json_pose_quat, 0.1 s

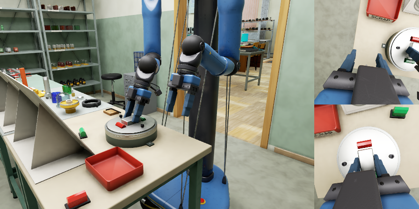R 450 26 77, 43 -2 -90, -6 -100 0, 44. L 416 234 147, 38 2 -92, -5 -100 -4, 62. Base. Camera 961 671 399, -68 -66 -31, -69 72 -2
{"right": {"position": [0.450, 0.026, 0.077], "rotation": [0.007, 0.975, -0.027, 0.219], "gripper": 0.044}, "left": {"position": [0.416, 0.234, 0.147], "rotation": [0.015, -0.980, 0.027, -0.195], "gripper": 0.062}, "base": [0.000, 0.000, 0.000]}

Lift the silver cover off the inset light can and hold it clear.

{"right": {"position": [0.450, 0.027, 0.077], "rotation": [0.006, 0.975, -0.027, 0.219], "gripper": 0.035}}
